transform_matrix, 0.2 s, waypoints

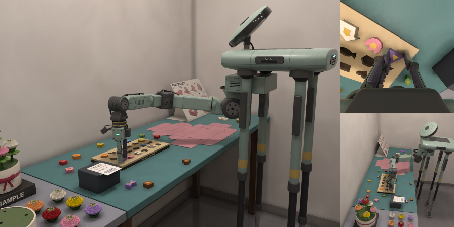R 524 547 841, 1 0 -100, -50 86 0, 34. Base. Camera -411 1501 1331, 56 -80 -22, -82 -56 -2
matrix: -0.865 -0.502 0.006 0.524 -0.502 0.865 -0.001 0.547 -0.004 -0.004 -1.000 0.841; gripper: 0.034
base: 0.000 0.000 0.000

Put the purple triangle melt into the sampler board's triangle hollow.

matrix: -0.865 -0.502 0.006 0.524 -0.502 0.865 -0.001 0.547 -0.004 -0.004 -1.000 0.838; gripper: 0.040
base: -0.001 0.000 0.000
